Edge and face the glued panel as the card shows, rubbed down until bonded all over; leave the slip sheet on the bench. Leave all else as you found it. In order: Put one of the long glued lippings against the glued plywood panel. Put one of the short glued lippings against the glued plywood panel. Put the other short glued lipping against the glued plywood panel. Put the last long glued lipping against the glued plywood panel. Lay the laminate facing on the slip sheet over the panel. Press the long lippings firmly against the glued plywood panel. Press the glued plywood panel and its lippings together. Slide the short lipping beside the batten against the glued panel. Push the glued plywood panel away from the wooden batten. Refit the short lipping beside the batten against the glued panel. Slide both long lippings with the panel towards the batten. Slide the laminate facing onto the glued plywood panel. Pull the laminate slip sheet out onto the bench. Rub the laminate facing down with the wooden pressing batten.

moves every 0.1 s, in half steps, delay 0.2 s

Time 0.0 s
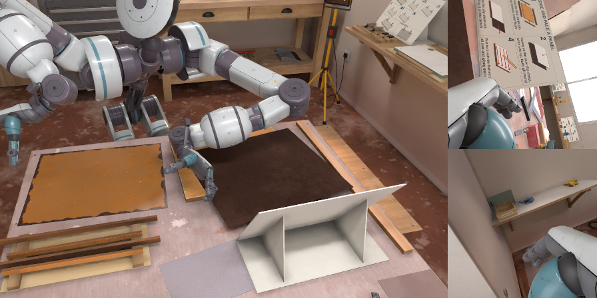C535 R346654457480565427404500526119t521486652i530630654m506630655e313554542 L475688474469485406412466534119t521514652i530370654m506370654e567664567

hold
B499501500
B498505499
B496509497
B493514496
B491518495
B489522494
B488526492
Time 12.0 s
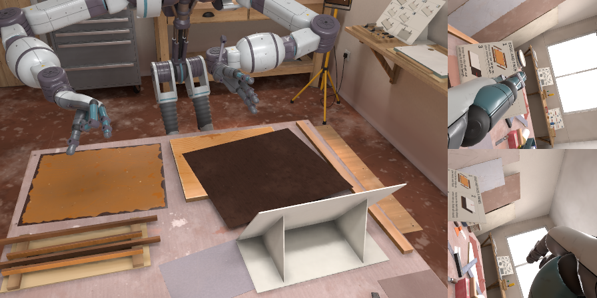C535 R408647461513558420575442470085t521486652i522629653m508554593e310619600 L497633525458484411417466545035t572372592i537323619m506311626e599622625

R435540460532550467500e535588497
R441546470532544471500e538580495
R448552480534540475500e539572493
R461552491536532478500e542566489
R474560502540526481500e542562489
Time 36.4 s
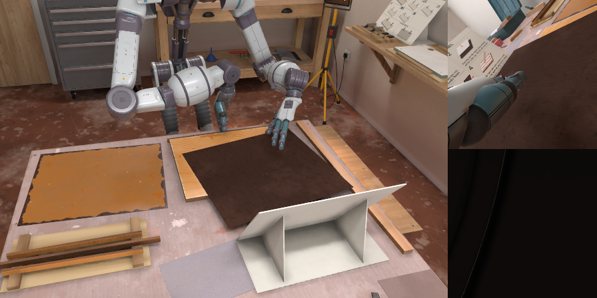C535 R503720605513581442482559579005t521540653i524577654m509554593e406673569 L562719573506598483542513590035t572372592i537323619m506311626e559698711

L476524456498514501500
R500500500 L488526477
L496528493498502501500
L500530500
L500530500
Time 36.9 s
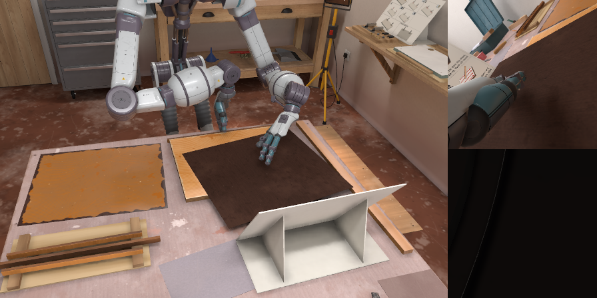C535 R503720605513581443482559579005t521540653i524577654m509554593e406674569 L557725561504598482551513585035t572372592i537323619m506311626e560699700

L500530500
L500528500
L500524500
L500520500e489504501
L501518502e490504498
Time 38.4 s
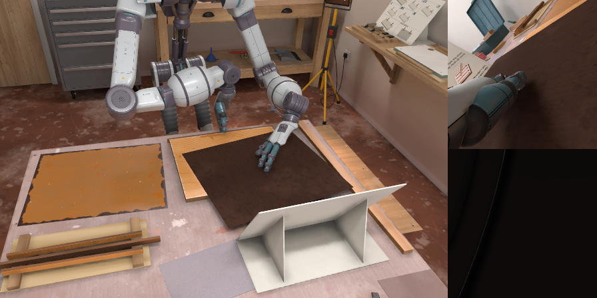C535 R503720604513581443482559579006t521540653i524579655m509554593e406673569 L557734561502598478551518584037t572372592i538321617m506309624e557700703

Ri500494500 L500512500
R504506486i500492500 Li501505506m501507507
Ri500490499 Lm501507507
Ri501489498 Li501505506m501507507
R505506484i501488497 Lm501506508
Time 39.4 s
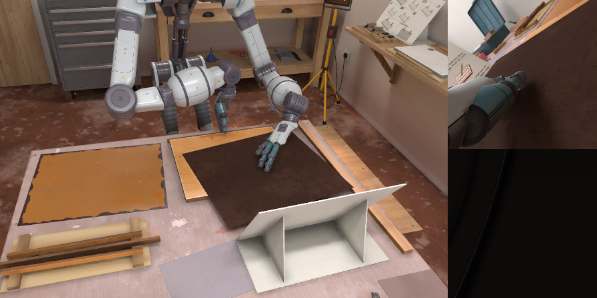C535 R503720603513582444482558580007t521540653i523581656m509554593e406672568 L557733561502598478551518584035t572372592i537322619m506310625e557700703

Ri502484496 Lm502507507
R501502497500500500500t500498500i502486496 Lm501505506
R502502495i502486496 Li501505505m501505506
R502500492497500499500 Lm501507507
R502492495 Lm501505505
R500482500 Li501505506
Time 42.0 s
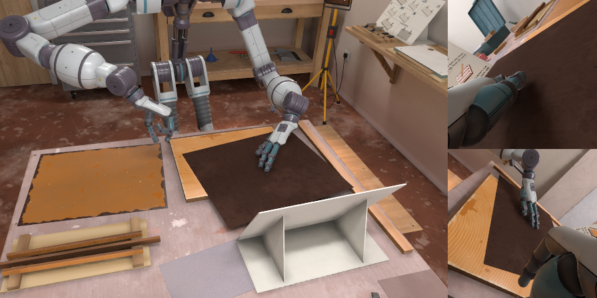C535 R440696539507598481599491488008t521538653i523578654m509554593e312617595 L557733561501598478551518584035t572372592i537323620m506310626e556700703

R438506370516548487500
R438508370516548487500 Li501505505
R438508370516550487500
R439508372515550490500 Li501505506
R439508372515548490500e522532482 Li500506506m502507507
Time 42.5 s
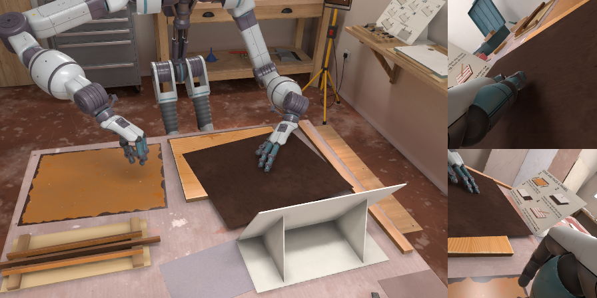C535 R426698507512599492584485448008t521538653i523578654m509554593e313618595 L557733561501598478551518584035t572372592i538323619m506310626e557700703

R437508373515548490500 Li500505506
R437508373517548489500 Li501504505
R437510373517550489500 Li501505505
R437510373515550490500 Li501504505
R439510374513550491500
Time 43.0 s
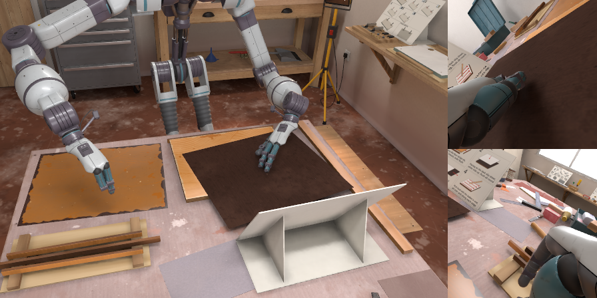C535 R407699470524597503547491412008t521538653i523578654m509554593e322629588 L557733561501598478551518584035t572372592i538323620m506311626e556700703

R443514381513546491500
R451518390512540493500
R466526416509530495500 Li500503503
R485532442504518498500 Li500504504
R498532467501508502500 Li500503503m501506507
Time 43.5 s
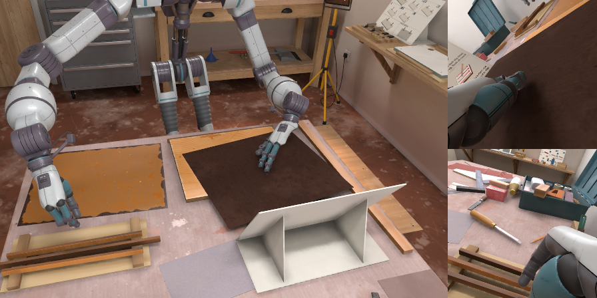C535 R396702443533594505516500401008t521538653i523578654m509554593e339639575 L557733561501598478551518584035t572372592i538323620m507311626e557700703

R502524483 Li500504504
R502514492
hold
hold
Lm501507508
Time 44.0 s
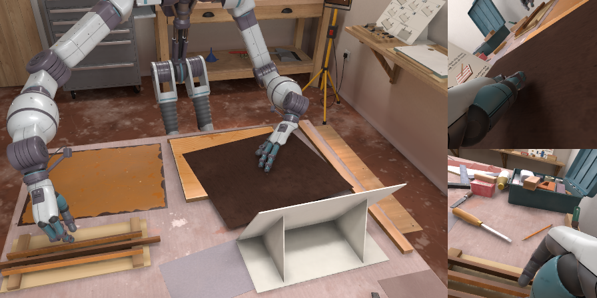C535 R395707438533594504512500401008t521538653i523578654m509554593e344642571 L557733561502598478551518584035t572372592i538323619m506310625e557700703

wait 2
R502504499 Li501504505m501507507
Lm501506506
Lm501506507
Lm501507507
hold
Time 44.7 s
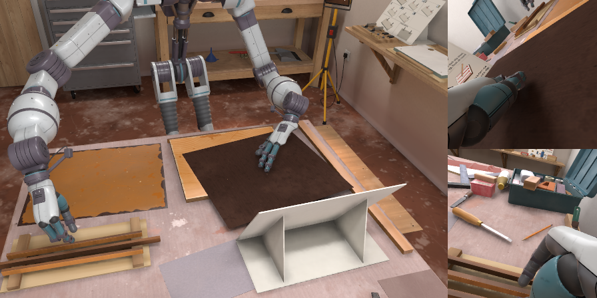C535 R395707438533594504512500401008t521538653i523578654m509554593e345642571 L557733561501598478551518584035t572372592i538322619m506310625e556700703

hold
R500508500t500502500i500499500
R499516503t500504499
R498524505t501507498i501495499m500500497
R498528508t500500501i500499500m499500500e494504506
R498526505t500501500i500499500 Lm502507508
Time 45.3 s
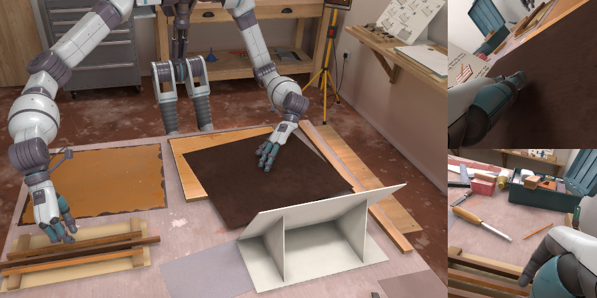C535 R395709439533594504512500401005t521540653i524577654m509554593e345643572 L557733561501598478551518584035t572372592i538323619m506310625e557700703

R499520503t500505499i500496499m500500498
R500518500t500499500i500501501m500500501 Li500505504
R502520499t500497501
R502518499
R500516500 Li500506506
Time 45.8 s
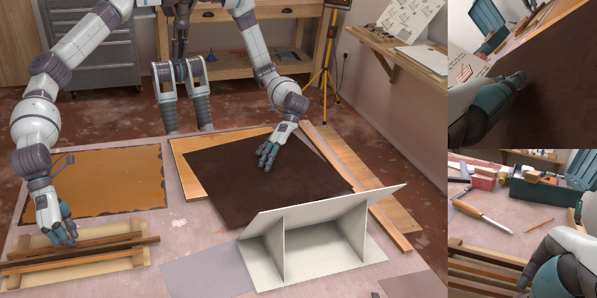C535 R395715440533594504512500401001t522543652i524575654m508554591e345645572 L557733561501598478551518584035t572372592i538323619m506310626e557700703

R500512500
R500510500
Lm501507507
Li500506506
hold
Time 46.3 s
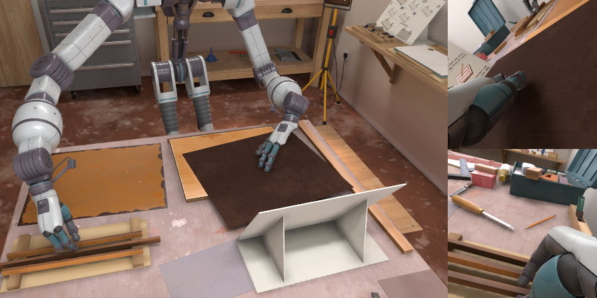C535 R395718440533594504512500401005t522540654i524576655m508554593e346646573 L557733561502598478551518584034t572372592i538324619m506311626e557700703

Li500505506
Rt500503500i500498500 Li500505506
Rt500506500i501494500 Li500505507
Rt500506500 Li500505506
Rt500506500i501494500 Li500504505m501506507
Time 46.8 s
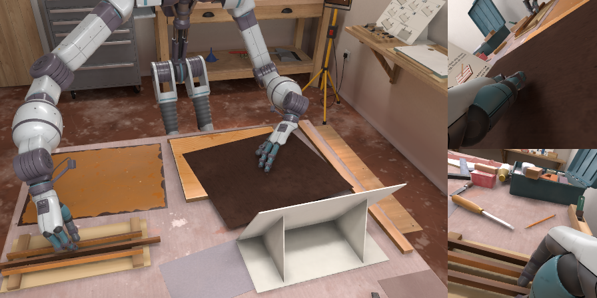C535 R395718440533594504512500401001t522543654i524574655m508554593e346646573 L557733561501597478551518584034t572372592i537323620m506311626e557700703

Rt500501499i500498499
Rt500505498i500494498m500500499 Li501504504
Rt500510496i501490496m501499496 Li501504504
Rt501512496i502488496
Rm500500496
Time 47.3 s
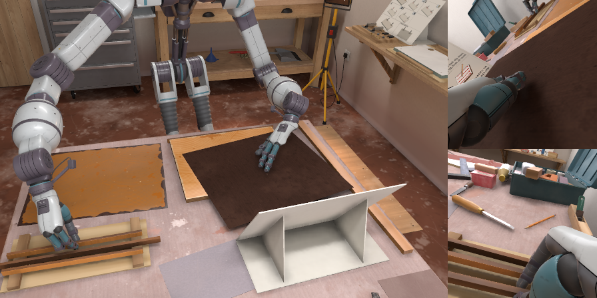C535 R395718440533594504512500401000t521546653i524571655m509554591e346646572 L557733561501597478551518584035t572372592i537323620m506310626e557700703

Rm500500496
Rm500500496
Rm500500496
hold
R502500499m500500496
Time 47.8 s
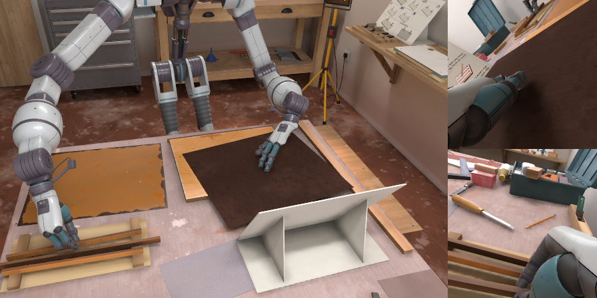C535 R395718440533594504512500401000t521546653i524571655m509554585e346646572 L557733561501597478551518584035t572372592i537323620m506310626e557700703

R502494499
R501486497m500500496
R499474498
R500464500t502511497m500501498 Li501503504m502507507
R506460508500496500500
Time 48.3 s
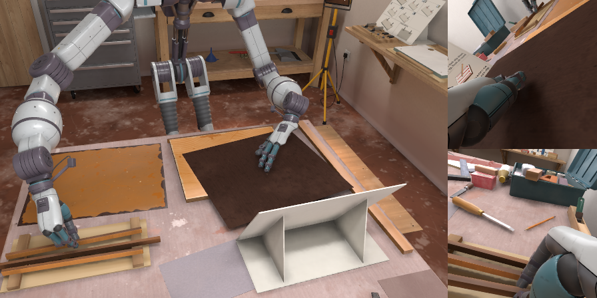C535 R395714440533594504512500401000t521546653i524571655m509554580e345645573 L557733561501597478551518584035t572372592i538323620m506310626e557700703

R517464523500488500500
R531474549500474500500 Li501503503
R547484575500462500500 Li501504504
R559492593502454499500e465490528
R564496604502448499500
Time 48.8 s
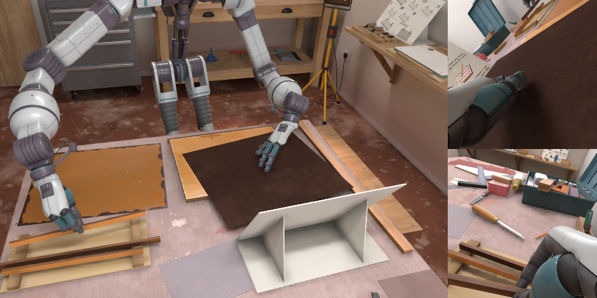C535 R401707451531595509529499404000t521546653i525571655m509555579e337641577 L557733561501597478551519584035t572372592i538323619m507310625e557700703

R567498609502444499500
R570498610504444498500 Lm501506507
R569496608504444498500
R569496608504446498500 Li500503504
R569500608504446498500e502504504
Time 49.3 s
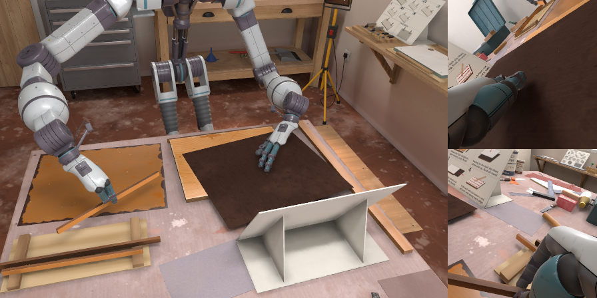C535 R420705484521595523575499433000t521546653i525571655m509555579e331640583 L557733561501598478551518584035t572372592i538323619m507310626e557700703

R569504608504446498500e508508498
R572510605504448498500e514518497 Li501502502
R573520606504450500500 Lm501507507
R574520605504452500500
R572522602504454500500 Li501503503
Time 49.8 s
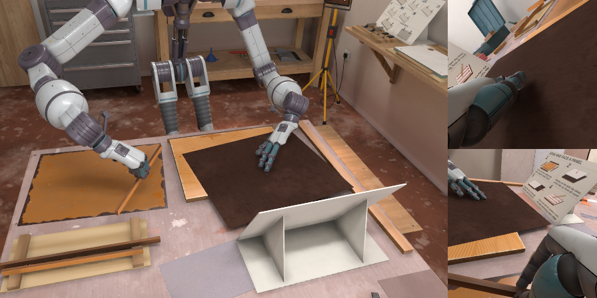C535 R436707511509595530596500471000t521546653i525571655m509555579e332643584 L557734561501598478551518584036t572372592i538322619m506310625e557700703

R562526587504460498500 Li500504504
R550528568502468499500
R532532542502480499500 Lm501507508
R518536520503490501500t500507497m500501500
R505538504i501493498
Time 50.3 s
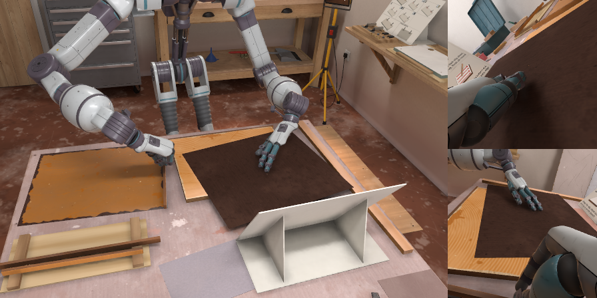C535 R450714532499595532600500503000t522550652i525566654m509555579e340651583 L557733561502598478551518584035t572372592i537323619m506310625e557700703

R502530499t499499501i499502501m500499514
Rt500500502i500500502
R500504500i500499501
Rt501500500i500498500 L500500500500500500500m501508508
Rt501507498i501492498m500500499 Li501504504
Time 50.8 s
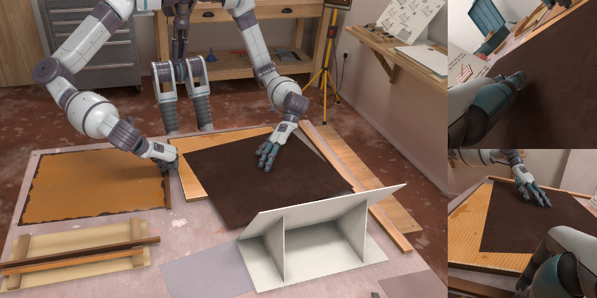C535 R451720533499595533600500504000t521549654i525567656m509554592e342654583 L557733561502597478551518584035t572372592i537323619m506310626e557700703

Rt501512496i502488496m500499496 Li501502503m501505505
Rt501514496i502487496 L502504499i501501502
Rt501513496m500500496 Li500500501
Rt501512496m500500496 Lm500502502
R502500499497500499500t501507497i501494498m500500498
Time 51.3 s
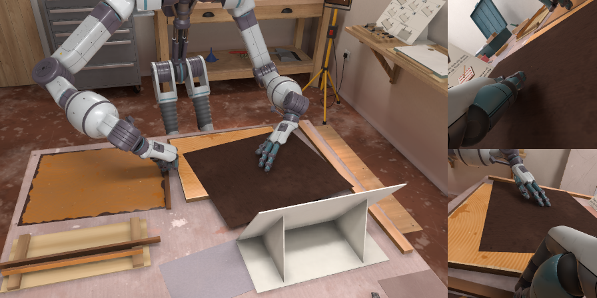C535 R451720533498595533600500504000t521550653i525565655m509553588e342654583 L557733561501597476551520584032t572372592i538325623m507314629e556700704

R500498500492500498500t500495499i499509501m500500502 Li499502502m500501501
R497496499482500496500t500483500i499516501m500501506 Li499502501m500501501
R497494499472498494500t500481500i498521501m500501506 Li499501501m500500501
R498494501468498495500t500486500i498518500 Li499499498m499500500
R498496501468498495500i499508499 Li500498497m499500500
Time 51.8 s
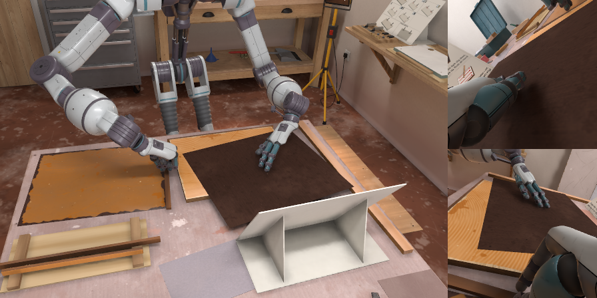C535 R451719532501598520600498505008t521537653i524577656m509554591e337652586 L557733561501597476551520584033t572372592i538325622m507313628e556700704

R498502501474500494500t500499500
R498510501484500495500t500501500 Lm500500499
R498516501
R500520500
R501516497 Lm500500501
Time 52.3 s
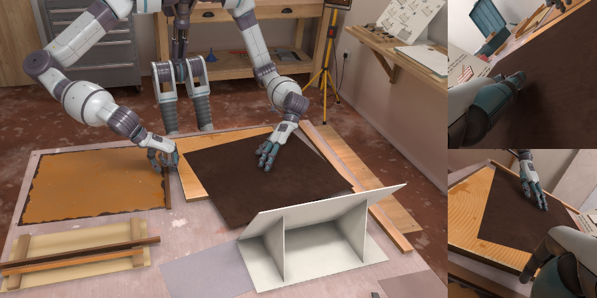C535 R450720532505600501600495506017t521532653i523585655m509554593e331650590 L557733561501597477551519584035t572372592i538323619m506311626e557700703

R500512500 Li500500501
Li500501502
Li500500501
R500502500
hold
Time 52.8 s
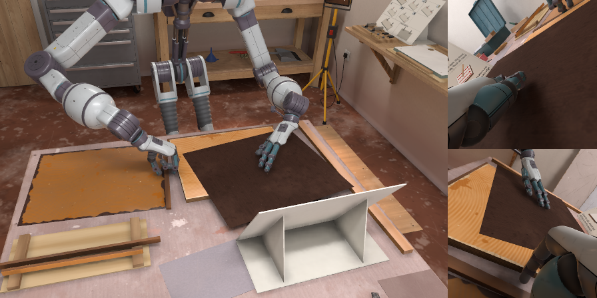C535 R450723532505600501600495506017t521532653i523585655m509554593e332651591 L557733561501597477551519584035t572372592i538322619m506310626e557700703

Li500499499
R500502500 Li500499498
R500504500 Li500501500
R500506500 Li500501500
R500508500 Li500501501
R500500500t500501501 L500500500500500500500
hold
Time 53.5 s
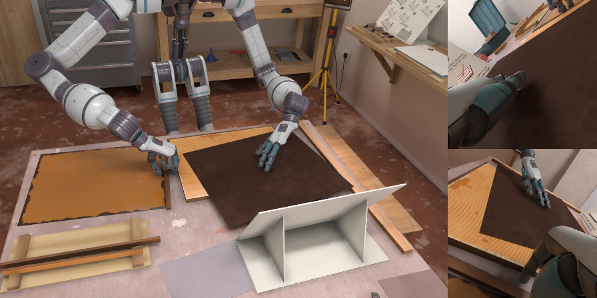C535 R450723532505600501600495506017t521532653i523585655m509554593e332651591 L557733561501597477551519584035t572372592i538322619m506310626e556700703

hold
Lm500501501
hold
Lm500501501
Rt501503500i500498500
Rt500506500i500495500
Rt500507500i500494500
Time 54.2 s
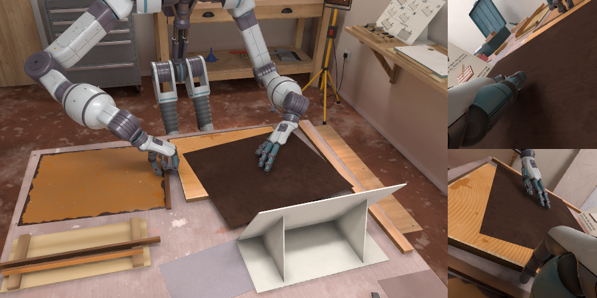C535 R450723532505600501600495506016t521533654i523584655m509554593e332651591 L557733561501597477551519584035t572372592i538323619m506311626e556700703

Rt500507499i500494500 Lm500501500
Rt500507499i501494500
Rt500506500i501494500
Rt500504500i501494500
Rt500501499i500497499
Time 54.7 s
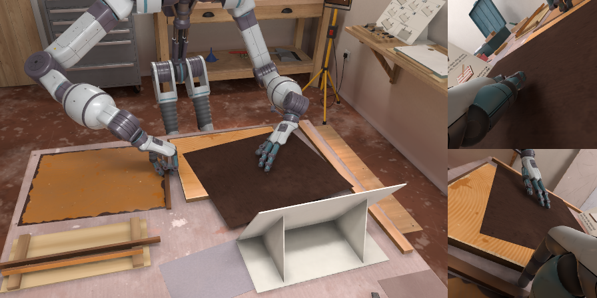C535 R450723532505600501600495506002t521542654i524576656m509554593e332651591 L557733561501597477551519584035t572372592i538323619m506311626e556700704

Rt501504498i501494498m500500498
Rt501505498i501494498m500499496
Rt500507498i501492498
Rm500500496
Rm500500496 Lm501500501
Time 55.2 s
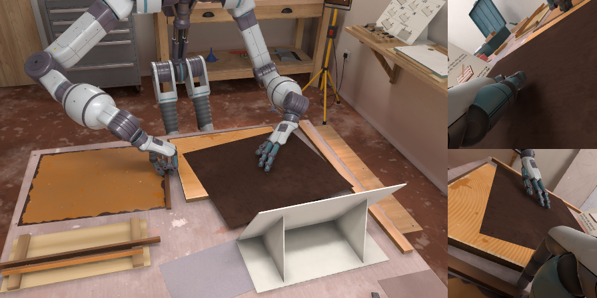C535 R450723532505600501600495506001t521542653i524574655m509553589e332651591 L557733561501597477551519584035t572372592i538323619m506311626e556700704

hold
Rt501506499m500501497 Lm501501502
Lm500501502
hold
Rt501505499i501495499
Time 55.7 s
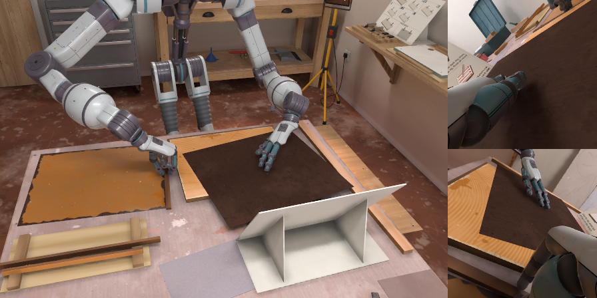C535 R450723532505600501600495506000t521543653i524573655m509555585e332651591 L557733561501597477551519584035t572372592i538323619m507311626e556700704

Rt500502499i500498499 Lm500500499
Rt500499500i500501500
hold
Rt500499500i500501500 Lm500501501
Rt500499500i500501500 Lm500500501
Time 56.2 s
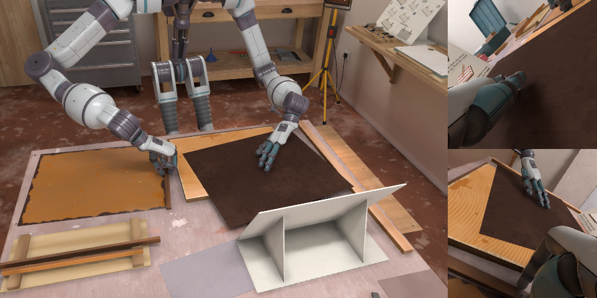C535 R450723532505600501600495506002t521542653i524574655m509555584e332651591 L557733561501597477551519584035t572372592i538323619m506310625e556700704

Rt500497500i499503500
Rt500493500i499507500m500500502
Ri499507499m500499504
Rt501495500i500504500m500498505
Rt501497500m500499505 Lm500501500
R500504500499500498500i500499500m500500503
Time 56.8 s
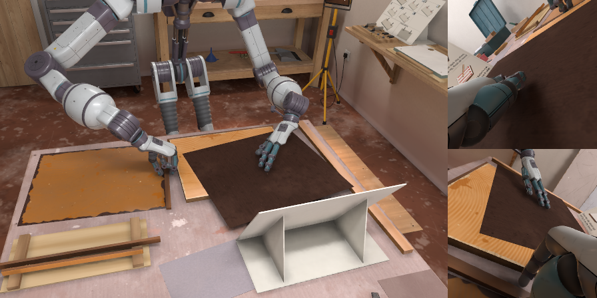C535 R450723532505600501600495506011t521536653i523581655m509554587e332651591 L557733561501597477551519584035t572372592i538323619m506310626e556700704

R500506500m500501503 Lm500500499
R498508501500500496500
R498510501
hold
R500512500t500499501 Lm500500501
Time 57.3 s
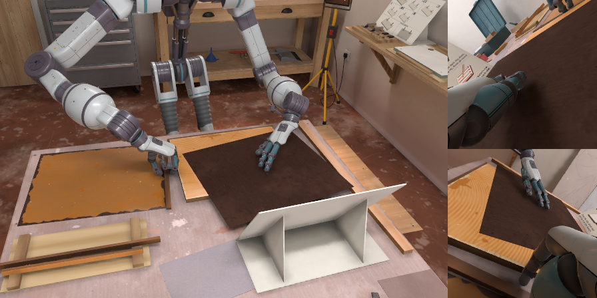C535 R450723532507600500600493506012t522535653i523580655m509554592e331651591 L557733561501597477551519584035t572372592i538323619m506310625e556700703

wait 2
Rt499499501
Lm500499499
hold
Rt499503500i500496500 Lm500501500
Rt499505500 Lm500501501
